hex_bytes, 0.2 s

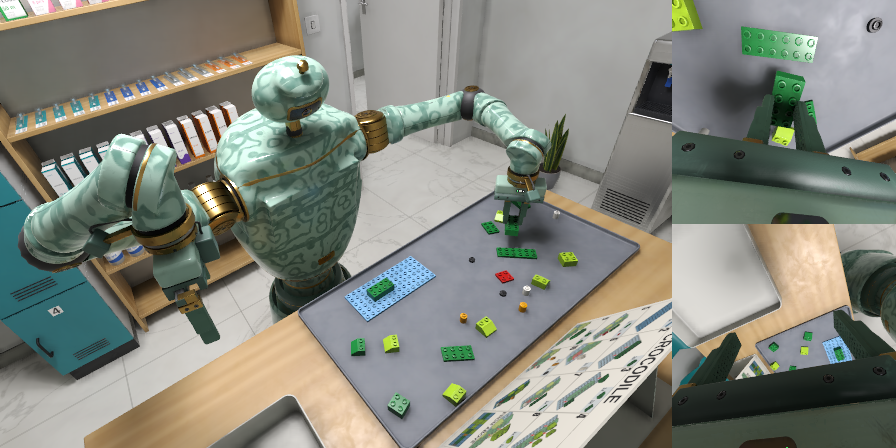R -238 390 342, -1 100 0, -36 0 93, 110. L 388 663 775, 0 100 0, -95 0 33, 25. Base. Camera 1542, -8 62 78, 99 13 0

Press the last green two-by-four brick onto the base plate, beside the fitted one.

8008008008008008000009BA99B7E37EF7F691AFFF800800800
